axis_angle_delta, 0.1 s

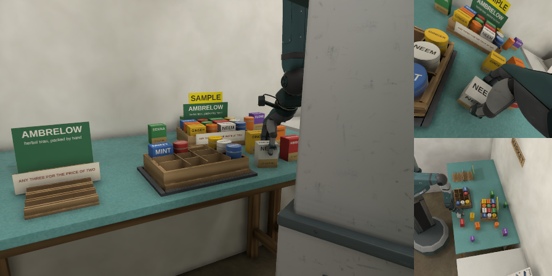R 317 370 55, -17 4 -99, 76 64 -10, 51, tips 15 14 124, 21 80 126, 4 80 125. Base. Camera -522 -13 322, 78 57 -25, 59 -81 0

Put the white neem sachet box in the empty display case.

position: -0.1 0.0 4.0; rotation: 0.82 -0.58 0.00 0.6; thumb: 0.0 0.0 0.0; index: 0.0 0.0 0.0; middle: 0.0 0.0 0.0
base: 0.0 0.0 0.0
